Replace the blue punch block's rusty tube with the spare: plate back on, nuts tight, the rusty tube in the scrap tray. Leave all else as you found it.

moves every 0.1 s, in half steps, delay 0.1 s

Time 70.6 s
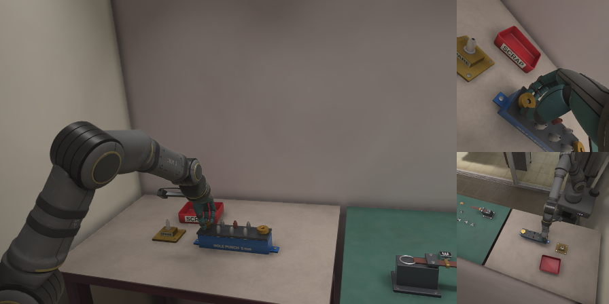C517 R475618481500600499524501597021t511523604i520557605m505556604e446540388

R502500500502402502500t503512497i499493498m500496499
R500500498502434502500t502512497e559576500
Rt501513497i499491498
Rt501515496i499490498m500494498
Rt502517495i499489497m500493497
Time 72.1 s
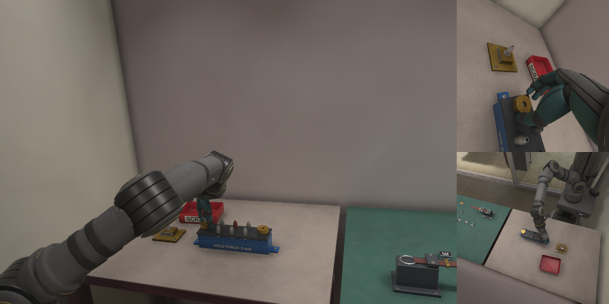C517 R476618484500600500465500594037t512512604i520562605m504561605e464559386

R497498539500518500500
R487498534500518500500t502505500m501501500
R475498526500518500500t503506500
R469498512500518500500t505506500
R469498498500520500500t507504500
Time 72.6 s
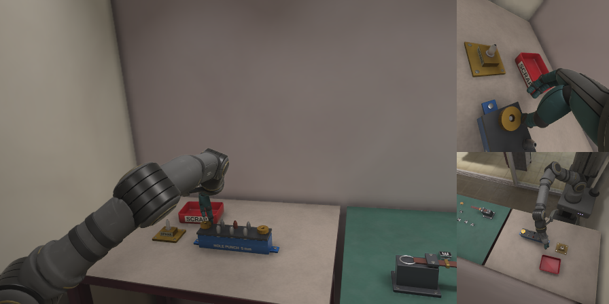C517 R475617491500600500477500597035t508516604i520564605m506564605e462558392

R473500484500520500500t507500501
R486502472500520500500t505497501
R497502464500520500500t503495501
R511500464500518500500t501493501
R522500467500518500500t498492501
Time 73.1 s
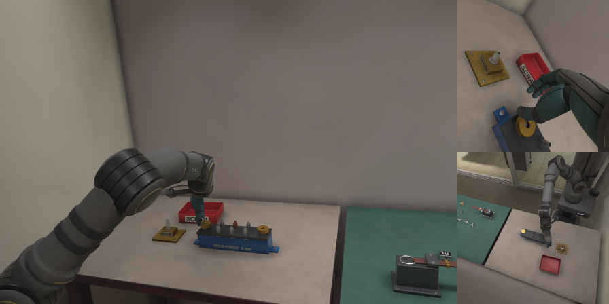C517 R470617487500600500490500600031t518521604i520564605m506564605e458550389

R533498477500518500500t496493501
R539500489500518500500t494494500
R539500505500518500500t493497500
R535500517500518500500t493500499
R524498529500518500500t495503499
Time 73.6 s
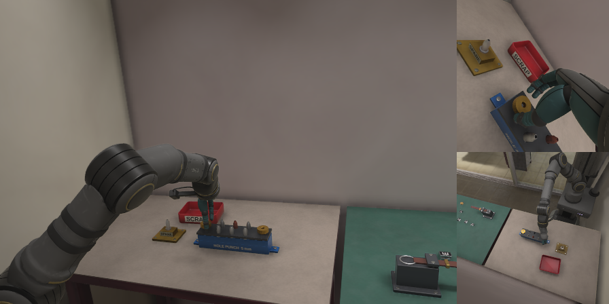C517 R477617484499600500503500600042t514510605i520564605m506564605e455548386

R515498534500518500500t496504499
R499498536500518500500t499505500
R488500532500518498500t501505500
R477498521500518498500t503505500
R471498508500518500500t504504500
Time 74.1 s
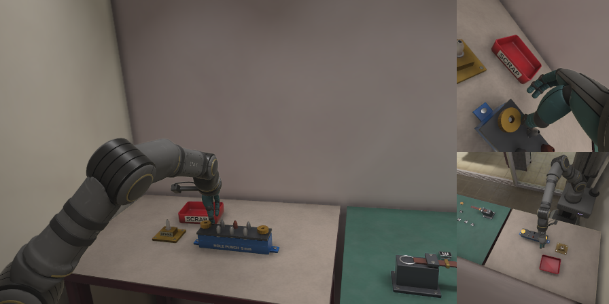C517 R478617490500600500516500599037t508514604i520564605m506564605e453547393

R469498492500518500500t505502501
R473500480500518500500t506498501
R483502468500518500500t505495501
R494502460500518500500t503492501
R510502458500518500500t500490501
